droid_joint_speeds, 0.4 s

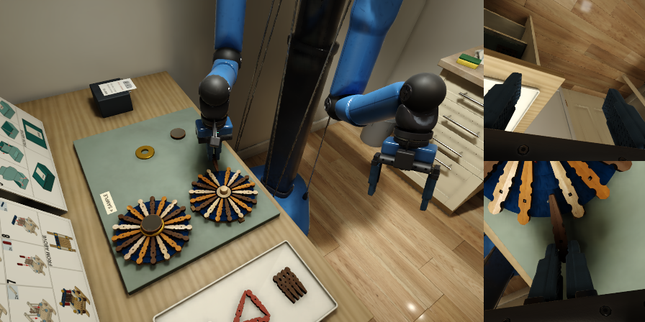R joints -33 4 107 0 -111 160, 395 -12 64, 0 -1 -100, 80 -60 0, 11. L joints 45 -4 140 0 -112 -45, 325 461 201, 29 29 -91, -4 96 29, 94. Torso joints 723. Base. Camera 873 402 693, -59 -38 -72, -61 79 8

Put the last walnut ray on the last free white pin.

[-0.11, 0.19, -0.27, 0.00, 0.07, 0.24, 1.00, 0.00, 0.00, 0.00, 0.00, 0.00, 0.00, 0.00, 0.000, 0.000, 0.000, 0.000]
